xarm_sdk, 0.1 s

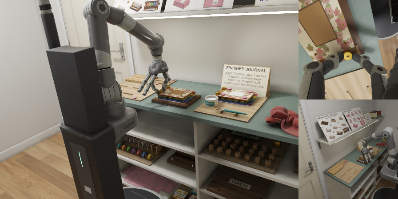R 471 -4 900, 0 0 -100, -90 44 0, 20, tips 0 -24 176, 30 119 162, 0 20 178, -30 123 159. Base. Camera -722 -909 1435, 71 60 -37, 61 -79 -11
arm.set_servo_cartesian([471.0, -4.1, 899.9, 180.0, 0.1, -115.9])
arm.set_gripper_position(112)
arm.move_thumb(0.0, -23.6, 175.5)
arm.move_index(30.3, 118.8, 162.0)
arm.move_middle(0.0, 19.7, 178.1)
arm.move_ring(-30.3, 122.7, 158.7)
base.move(0.0, 0.0, 0.0)

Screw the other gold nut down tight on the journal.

arm.set_servo_cartesian([470.9, -4.2, 900.4, 180.0, 0.1, -115.7])
arm.set_gripper_position(122)
arm.move_thumb(0.0, -25.2, 175.6)
arm.move_index(30.3, 118.8, 162.3)
arm.move_middle(0.0, 21.3, 178.2)
arm.move_ring(-30.3, 122.2, 159.2)
